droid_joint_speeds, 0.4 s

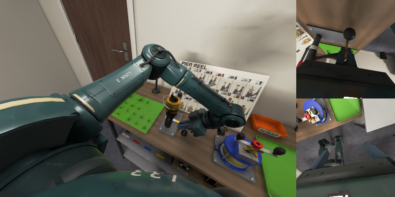R joints 133 71 -94 121 -58 113 -123, 304 -300 316, 0 0 -100, 0 -100 0, 110. L joints 100 3 -119 87 97 -103 -6, 422 99 72, -4 65 -76, -100 -7 -1, 8. Torso joints 333. Base. Head 37 40. Camera 98 48 483, 61 46 -64, 60 -80 0

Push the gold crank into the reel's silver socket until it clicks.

[0.00, 0.00, 0.00, 0.00, 0.00, 0.00, 0.00, 0.00, 0.00, 0.00, 0.00, -0.01, 0.00, 0.00, 0.00, 1.00, 0.000, 0.000, 0.000, 0.000, 0.00, 0.00]
